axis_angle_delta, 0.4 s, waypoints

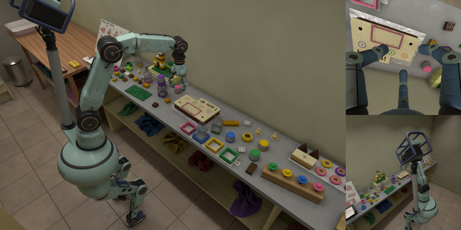R 482 -137 212, 0 0 -100, 18 98 0, 61, tips 0 -38 146, 34 20 146, -33 19 146. Base. Camera -252 -992 1001, 46 59 -67, 76 -65 -5

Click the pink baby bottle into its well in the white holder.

position: 0.0 0.0 0.0; thumb: 0.0 -0.1 0.0; index: 0.0 0.0 0.0; middle: -0.1 0.0 0.0
base: 1.9 6.9 -0.1
